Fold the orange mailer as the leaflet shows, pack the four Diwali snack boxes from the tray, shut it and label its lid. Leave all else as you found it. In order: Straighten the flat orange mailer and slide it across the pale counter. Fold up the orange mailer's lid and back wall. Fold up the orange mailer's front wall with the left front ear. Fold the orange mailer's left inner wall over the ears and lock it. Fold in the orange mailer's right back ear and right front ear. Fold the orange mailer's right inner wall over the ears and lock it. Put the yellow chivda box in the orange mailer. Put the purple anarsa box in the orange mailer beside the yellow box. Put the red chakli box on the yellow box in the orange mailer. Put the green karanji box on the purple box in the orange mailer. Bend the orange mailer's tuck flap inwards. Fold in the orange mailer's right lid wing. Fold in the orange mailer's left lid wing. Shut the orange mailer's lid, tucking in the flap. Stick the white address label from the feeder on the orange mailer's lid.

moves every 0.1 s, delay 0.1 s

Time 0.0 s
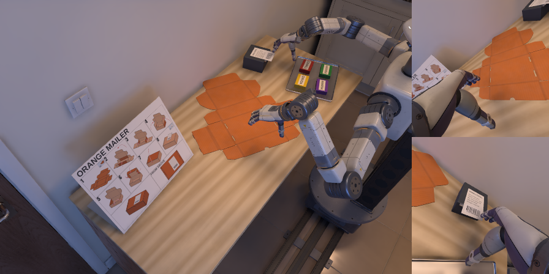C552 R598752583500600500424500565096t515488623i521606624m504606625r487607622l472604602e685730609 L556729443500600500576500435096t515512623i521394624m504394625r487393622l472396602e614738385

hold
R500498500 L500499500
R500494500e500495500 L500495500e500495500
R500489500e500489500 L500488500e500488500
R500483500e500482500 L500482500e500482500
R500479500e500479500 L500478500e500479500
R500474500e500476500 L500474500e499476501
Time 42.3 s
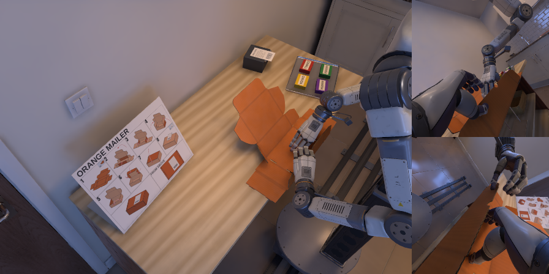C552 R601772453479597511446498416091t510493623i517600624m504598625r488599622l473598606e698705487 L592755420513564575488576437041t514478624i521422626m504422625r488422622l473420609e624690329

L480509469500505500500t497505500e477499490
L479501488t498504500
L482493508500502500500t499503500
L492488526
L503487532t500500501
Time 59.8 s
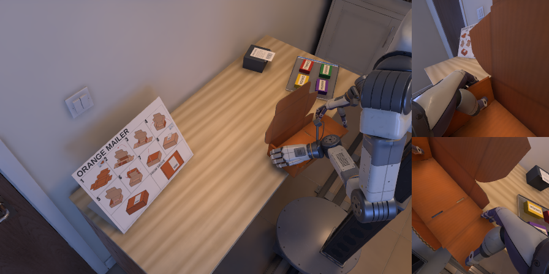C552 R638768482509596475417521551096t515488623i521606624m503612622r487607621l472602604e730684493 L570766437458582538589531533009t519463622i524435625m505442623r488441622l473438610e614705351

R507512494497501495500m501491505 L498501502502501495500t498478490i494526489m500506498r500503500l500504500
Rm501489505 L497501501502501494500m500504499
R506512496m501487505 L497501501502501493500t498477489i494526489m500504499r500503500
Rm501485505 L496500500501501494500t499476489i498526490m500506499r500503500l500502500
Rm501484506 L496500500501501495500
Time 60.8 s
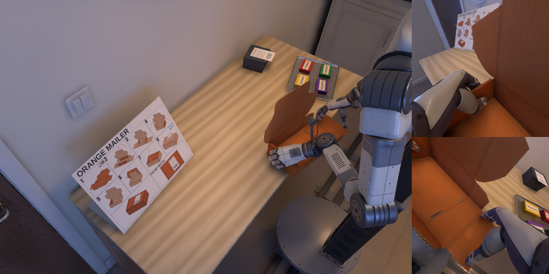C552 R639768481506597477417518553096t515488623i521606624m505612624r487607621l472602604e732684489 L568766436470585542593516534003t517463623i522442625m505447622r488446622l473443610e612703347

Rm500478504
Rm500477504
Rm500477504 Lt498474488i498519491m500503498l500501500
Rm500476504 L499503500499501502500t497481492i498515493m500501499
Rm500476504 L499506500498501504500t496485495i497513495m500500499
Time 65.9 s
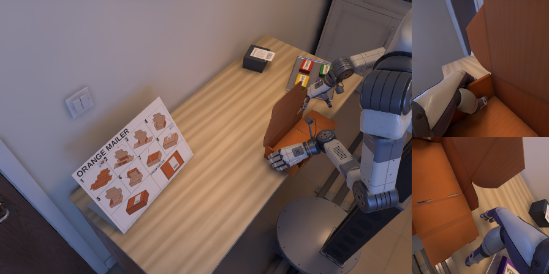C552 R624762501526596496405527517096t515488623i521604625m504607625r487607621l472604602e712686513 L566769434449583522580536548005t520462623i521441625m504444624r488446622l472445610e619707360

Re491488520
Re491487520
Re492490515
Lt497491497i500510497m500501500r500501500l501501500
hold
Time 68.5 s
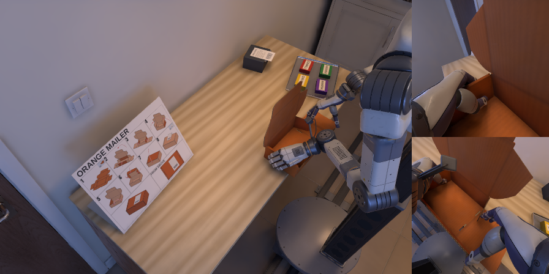C552 R624759472502592462410518539096t515488623i520605624m504607625r487607621l472604602e721686505 L566769434449583522580536548004t520462623i521441626m504445624r488447622l472446610e619707360

R500505496506513511500t500505501i501496500m500495500r500494500l500497502
R499505500506510509500i500495501
R497504504504508506500t500505501i500494501m500495500l500497502
R494503508502507503500t500506501i500496501m500501500r500495500l500495502
R492501510501506501500t500510503i500495502m500500501
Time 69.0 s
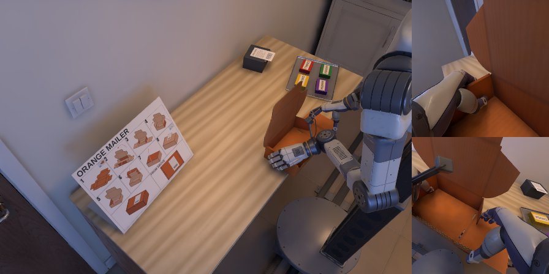C552 R623761471481594471419501558095t515492624i521601625m504602625r487601621l472602604e729688485 L566769434449583522580536548004t520462623i521441626m504445624r488447622l472446610e619707360

R490501508499505501500t500515503i500493502m500499501
R488500505498503501500t500515502m500497500
R485500500497501502500t500504500i500499500m500500499
R482500495496499503500r500499500
R481500488497499503500t501500500i501500500m500499500r500498500l500499501
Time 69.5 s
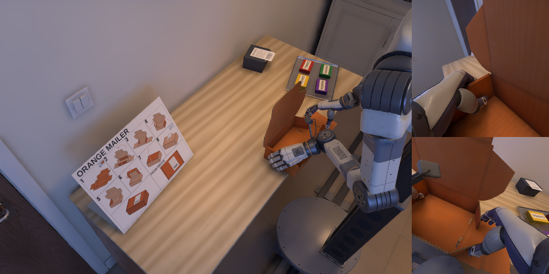C552 R618762473477593471423501564077t515505626i520594627m504600626r487597621l472597605e726691483 L566769434449583522580536548004t520462623i521440626m504445624r488447622l472446610e619707360

R479500482497499503500t501504500i501498500
R479500478498500502500t502506501i501497500e485514487
R479500477498500501500t502505500i501497500m500498500r500501500
R482500480498500501500t503506500i501497500m500497500l500501500
R486500485t503506500i501498500
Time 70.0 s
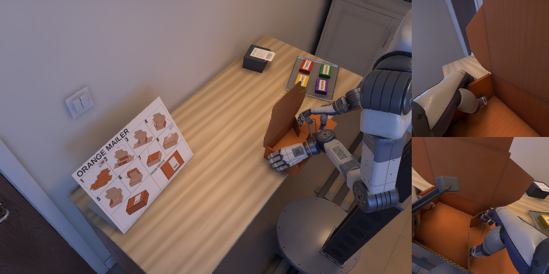C552 R608761465473590467423500563073t513507626i520591627m504599625r488596621l472596606e720697479 L566769434449583522580536548004t520462623i521440626m504445624r488447622l472446610e619707360

R492500492t502504500i500497500m500497500
Rt501499500i500500499
Rt501494499i500502499
Rt501491499i500504499
R500500501t501491499i500504500
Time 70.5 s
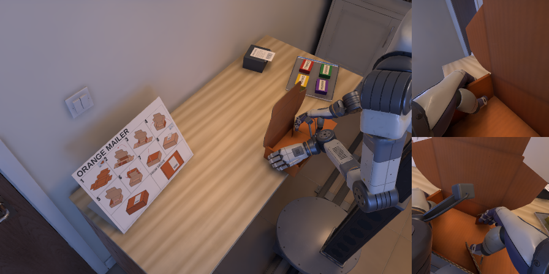C552 R604761461472590466423500563065t514512626i521589626m504594625r487597621l472596607e717699475 L566769434449583522580536548004t520462623i521440626m504445624r488447622l472446610e619707360

R501500502t500492500i500503500
Rt500494500i500502500
Rt500495500
Ri500502500m500501500
Rt500496499
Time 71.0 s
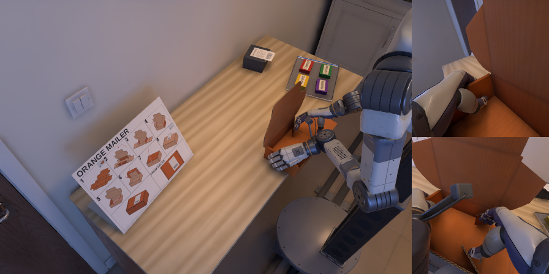C552 R605761462472590466422500563076t515503625i521593626m504594625r487597621l472596607e717699476 L566769434449583522580536548004t520462623i521440626m504445624r488447622l472446610e619707360

hold
hold
hold
hold
R501500502
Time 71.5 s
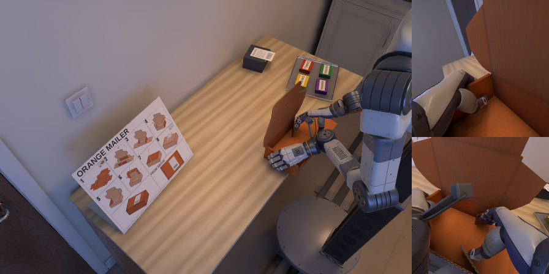C552 R605761462472590466422500563078t514501625i521594626m504595625r487597621l472596607e717699476 L566769434449583522580536548004t520462623i521440626m504445624r488447622l472446610e619707360

R503499504 Lt498493498i500508498
R505498505 L501509499t499498499i500503499
R505498505 L501507499t500501500i500499500m500499500r500499500l500499500
R505498505 L500506499t500503500i500497500m500496500r500496500l500496500
R505498506 L500505500t499505500i500495500m500494500r500494500l500494500
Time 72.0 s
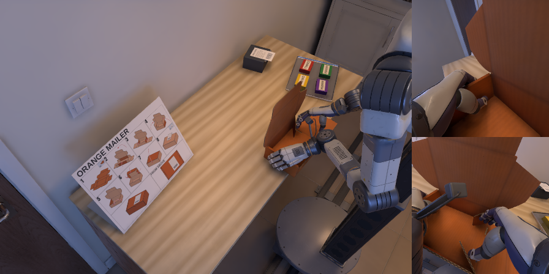C552 R607760464472590466422500563079t514501625i521594626m504595625r487597621l472596607e719698477 L566769434449583522580536548006t520463623i521439626m504444624r488446622l472445610e620707360

R505498505 L500503500t497520501i500483499m500486501r500481500l501477500
R505498505 L500503500t496531501i500476499m500474501r500468500l501475501
R505498505 L500501500t497525501i500479499m500478501l501473499
R505498506 L500498500502501503500t498515500m500482500l502487499
R506497506 L502494499502502502500t497510500
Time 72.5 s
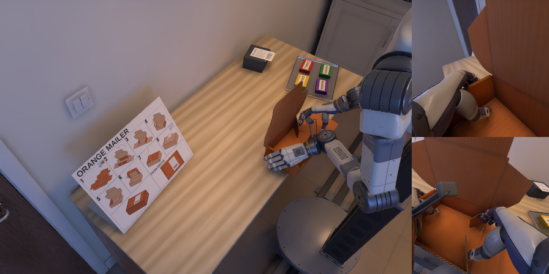C552 R610759466473590466422501563079t514500625i521594626m504595625r487597621l472596607e721695480 L566768434448582523579537549058t517489624i521414625m504418625r488414622l472414610e620707359

R508495507500499500500 L502487498501504500500t497507500l500497499
R514488510501496500500 L503479496500506499500t499502500e497494480
R520482515503493500500 L504472494499508497500t500499500e495491474
R524480518505490501500t501498500i500501500m500501500 L505467494498510496500t501497500e495489470
R525482518506488502500 L507466494498511495500
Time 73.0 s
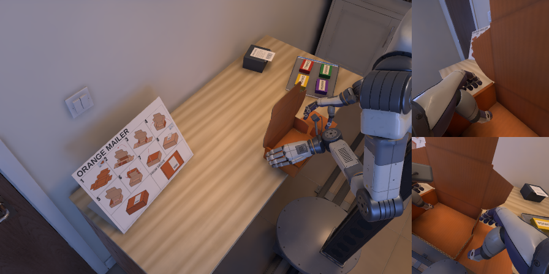C552 R616753472475591466419499558081t514499624i521595626m504595625r487597621l472596607e727689488 L568758432452584527584535541069t515496624i521412625m504412625r488412622l472410609e619704351

R517489512505491502500 L505477496498508497500t500499500
hold
R501501500
hold
hold
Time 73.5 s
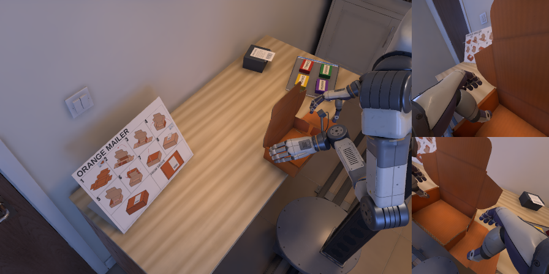C552 R622750476476592469413494549083t515497624i521596626m504596625r487597621l472596607e732680497 L570751431458586530589532532068t515495624i521412625m504412625r488412622l472410609e618701343

R508499505504494503500 L505495501496504496500
R516499510509489506500 L510491501493509493500
R521499512511486508500 L512489502491511491500
R521500511511486509500 L512491502491511491500
R520500509510485510500 L513495504489511490500
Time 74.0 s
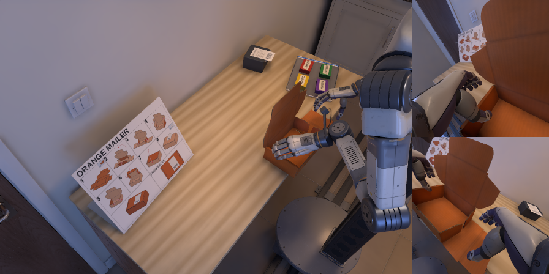C552 R628749480473593476408482535083t515497624i521596626m504596625r487597621l472596607e736674500 L574748431469592525595526519068t515495624i521412625m504412625r488412622l472410609e617700341

R517501507509486511500 L514500506488511490500
R515501505508486512500 L514502509488511490500
R514502503507487513500 L514503509489512490500
R514502502506487514500 L512505510492512491500
R514502501506486514500 L511507511497513492500
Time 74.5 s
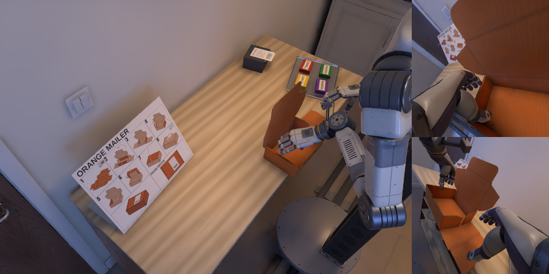C552 R636749483459589481409460508083t515497624i521596626m504596625r487597621l472596607e743668492 L582748434490599510599511496068t515495624i521412625m504412625r488412622l472410609e616701344

R513502502507486514500 L509510513503515493500
R513503502506487514500 L508512514507516493500
R513508503505487514500 L507513515509516493500
R514514504503486514500 L507514515510515493500
R514522506502487513500 L506520513509513494500
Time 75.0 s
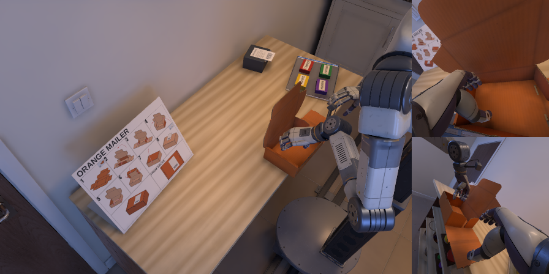C552 R642751484443579479423439482083t515497624i521596626m504596625r487597621l472596607e743671483 L587754441505598518595500470068t515495624i521412625m504412625r488412622l472410609e608702342

R514528506500489512500 L505527511507510496500
R511531505499492508500 L503533507505506498500
R507531503499495505500 L502535503503503499500
R504524501500497502500 L500530501501501499500
R502517500 L500523500
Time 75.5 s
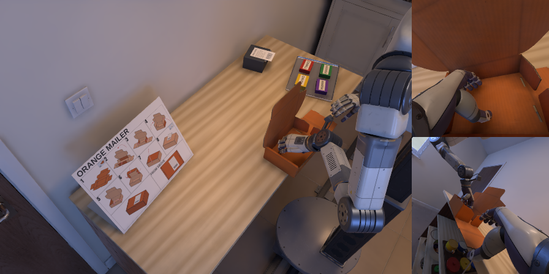C552 R648765486434569470437428471083t515497624i521596626m504596625r487597621l472596607e734684484 L589768445513596526591499458068t515495624i521412625m504412625r488412622l472410609e601702341

R501508499 L500515500
L502514499r499497501
R499501501 L502514499m499499501
hold
hold
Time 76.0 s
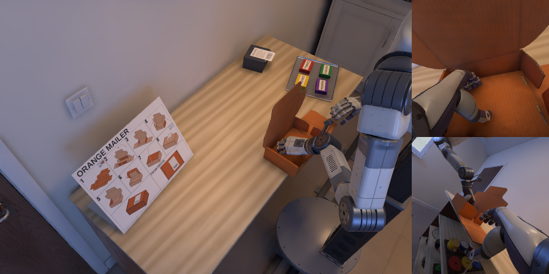C552 R648768485435569470437428470083t515497624i521596626m504596625r487597621l472596607e730687484 L588771446510596527591502458067t515495624i521412625m505413624r488414620l472410609e602702343

Lm499498502r498497503
L502513498499501495500r498496503
Lm498497502r498495503
Lr498494503
Lr498493503
Lm499497501
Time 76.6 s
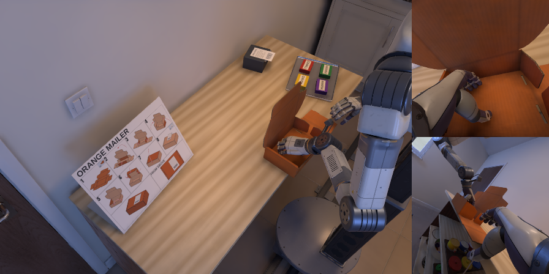C552 R648768485435569470437428470083t515497624i521596626m504596625r487597621l472596607e730687484 L589771446509596527591503458067t515495624i521412625m504412625r488414621l472410609e602702342

R497500502 Lr498493502
Lr498492502
L500514499
Lr498492502
hold
Lr498491502
R497502502
R495505501
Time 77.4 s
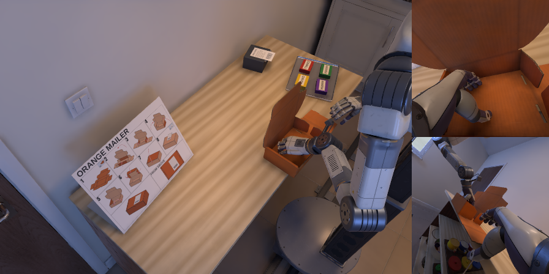C552 R648768485435569470437428470083t515497624i521596626m504596625r487597621l472596607e730687484 L589771446509596527591503458068t515495624i521412625m504412626r488413621l472410609e603702342

R491507500 Lr498490502
R488509497
R485508495
R484504492 Lr497490501
R486498492500499499500 Lr497489501
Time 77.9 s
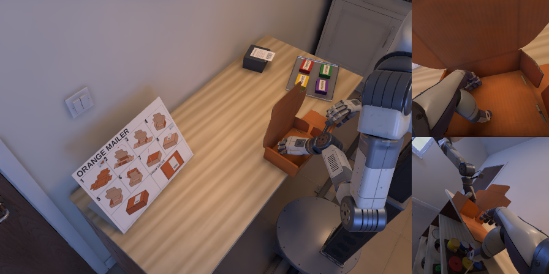C552 R644772484435569470437428470083t515497624i521596626m504596625r487597621l472596607e727690484 L589770446509596527591503458068t515495624i521412625m504411626r488413622l472410609e603702342

R490491493 Lm499499500
R492485496
R492479498e511491498 Lr497489501
R489473495 Lr497489501
R483466490 Lm499500500
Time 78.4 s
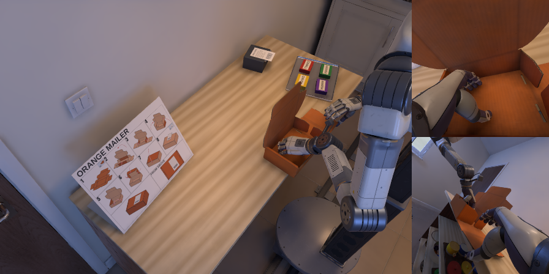C552 R640765481435570469437428470084t515497624i521596626m504596625r487597621l472596607e729688483 L589770446509596527591503458068t515495624i521412625m504411626r488412622l472410609e603702342

R477462484 Lr497489501
R471461478t499503501 Lr497489501
R466465473499499501500 Lm500501500r497489501
R462472470499497501500t499504501
R463480470499495500500 Lm500502499
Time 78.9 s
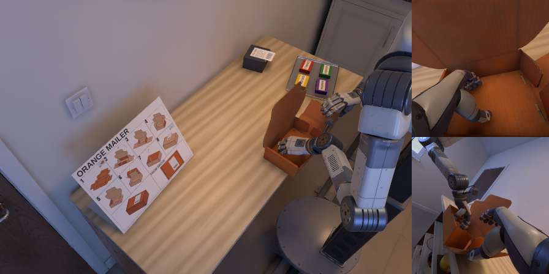C552 R627746470435570469438428469085t514496624i521596626m504596625r487597621l472596607e735682484 L589771446509596527591503458069t515495624i521412625m503410625r488412622l472410609e603702342

R469489477500495500500t500504500 Lr497488501
R479495485t501504500 Lm500502500
R488499494 Lr496488501
R497500502499499500500 Lm501500500
R503499509500498499500
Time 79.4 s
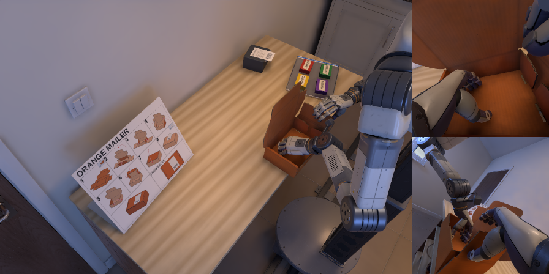C552 R617742461437570465439428466083t515498624i521596626m504596625r487597621l472596607e730686488 L589771446509596526591503458067t515495624i521412625m503412625r488412621l472410609e603702342

R510498518500496499500 Lm500499500
R518497528500495499500e508485518
R525498537500494498500e509481521
R529499542501493498500t500501500e508478523
R529502545502492498500e504480524
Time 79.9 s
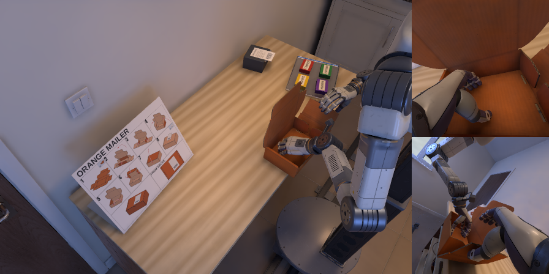C552 R627740473441571461441430461081t515499624i521596626m504596625r487597621l472596607e733680495 L589771446509596527591503458068t515495624i521412625m504412625r488411621l472410609e603702342

R528508544502492497500t500499500
R527515543502492497500t500498500 Lr495488501
R525521541503491496500
R522527537503491496500
R516531530503492496500
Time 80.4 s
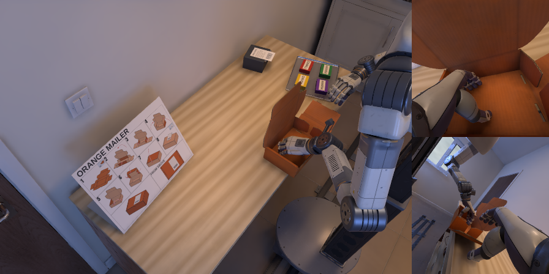C552 R642747493451575456445434449083t515498624i521596626m504596625r487597621l472596607e732674506 L589771446509596527591503458068t515495624i521412625m504412625r487411621l472410609e603702342

R511532523503493496500
R505525514502495497500
R501517508501497498500
R499508503 Lr496488501
hold
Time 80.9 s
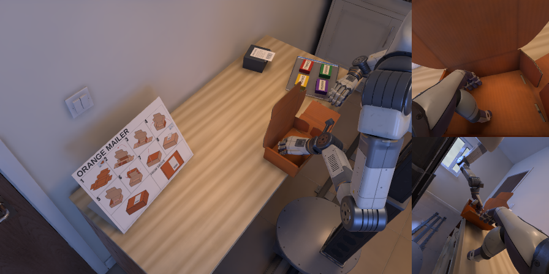C552 R648759501458578454447438442083t515498624i521596626m504596625r487597621l472596607e725679509 L589771446509596527591503458068t515495624i521412625m504412625r487411621l472410609e603702343

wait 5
R497501501
hold
hold
hold
R496502500498500501500
R493503497496500503500
R488506491494500505500
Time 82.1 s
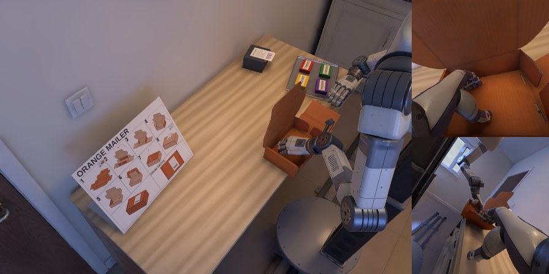C552 R647759501458578454447437443083t515498624i521596626m504596625r487597621l472596607e724680509 L589771446509596527591503458068t515495624i521412625m504412625r487411621l472410609e603702343

R482508485494500505500 Lr497488501
R477508479496500504500
R472503476498500502500
R468492472497500502500
R465482471496500503500 Lr496497501
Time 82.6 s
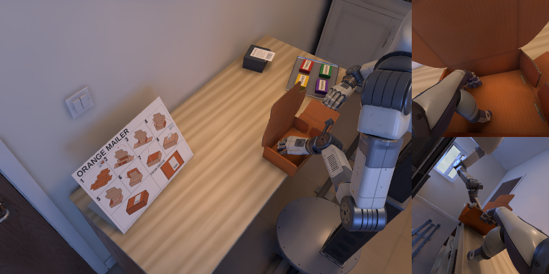C552 R639762492452571448452429448083t515498624i521596626m504596625r487597621l472596607e718688505 L589771446509596527591503458068t515495624i521412625m504411625r488403621l472410609e603702343

R466479471495500504500 Lm500502501
R467481472494500505500e493512487 Lr496502502
R469486475494500505500 Lr496504502
R471492477495500504500i500501499 Lr496506502
R474497479497500503500 Lm500502501r496508502
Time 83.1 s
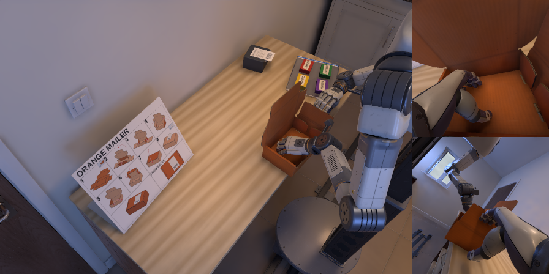C552 R622752478447562442458422454082t515498624i521595626m504596625r487597621l472596607e715693500 L589771446509596527591504458068t515495624i521412625m504411625r488400622l472410609e602702342

R477500481t500506500i500497499m500494500r500493500l500494502 Lm500502501r496509502
R481501486t500512500i500488500m500488500r500487500l500489503 Lr496511502
R485502490t500512500i500487500m500488500r500487500l500488502 Lr496513502
R490503494t500507500i500494500m500498500r500494500l500498500 Lt500499500r496514501
R493504497501501499500t500510500i500495500m500497500r500495500l500498499 Lr496516501
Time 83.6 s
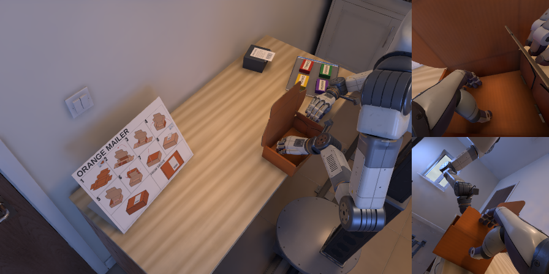C552 R612751469445559440461419456063t515507624i521585625m504586625r488586621l473584611e709698496 L588771446509596528590504458068t515495624i521412625m504413625r488402622l472410609e602702343

R495503499501501498500t501524497i500488499m500492499l500500499 Lr496517501
R496503498t503537491i500480497m500487498 Lr497519500
R496503498501500499500t503532491i500481497m500486498 Lm500498501r497520500
R496503498502500499500t499483502i500507501m500502501 Lm500497501r497521500
R495503497t498473505i500515502 Lm500496501r498521500
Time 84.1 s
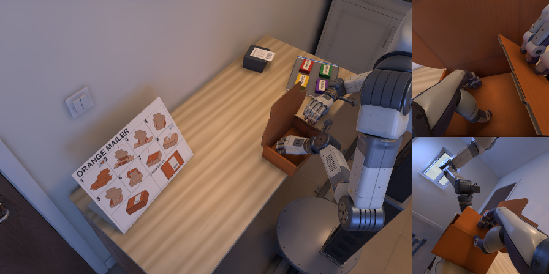C552 R610753468446560441459420456016t517539619i521568623m504574623r488581621l473583609e708698496 L588771447509596527590504457066t515495624i521412625m504415625r487406621l472410609e602703343

R496503498501500498500t498470506i500519502 Lm500495502
R496507497502500497500t497468505i500512501 Lr499520500
R495509497504500497500t496466505i500499500m500500501r500498500l500498500
R495510497508500495500t495462504i500494500 Lm500497501r500518500
R494511496511501492500t494458504
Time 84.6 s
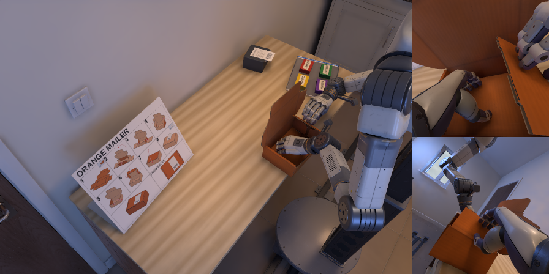C552 R609752467447563443457422454031t519536619i521585626m504580625r488580621l473582609e708698497 L588771447509596527590504457067t515494624i521412625m504411626r486413621l472410609e601702343

R493513496515502489500t493454503m500499500 Lm499498501r500514501
R493515496517502488500t494470505i500495500m500496500r500496500l500496500 Lr500513501
R493517498518502487500t495485504i500498500m500498499 Lm498500500r500511501
R492519499518502488500t496494502i500495499m500497499r500497500e492494518 Lm498501500r500510501
R491520498518502489500t495481504i500499500 Lm498502500r501509502
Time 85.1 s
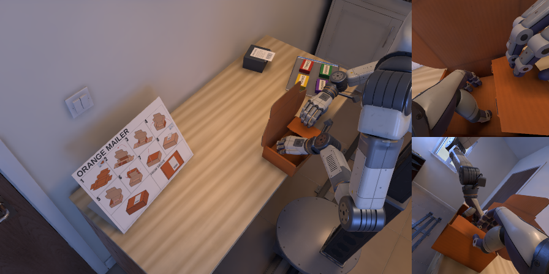C552 R607753466460583461444444439026t520536620i521576626m504577626r488576621l473578609e710692506 L588771446509596527590504457069t515494624i521412625m505409626r486416621l472410609e601702343

R491519498518502491500t494480506i500496500m500495500r500496500l500497500 Lm499503500r501508502
R493519499519502493500t495480507i500499500m500500501 Lr501507502
R495521501518502494500t495485508i500496500m500499500r500497500l500497500 Lm499503500r500506502
R496523503517502496500t495474510i500498500m500498500 Lr500505502
R498526504517502497500t495474511i500496500m500495500r500498500l500497500 Lm499504500r499504502
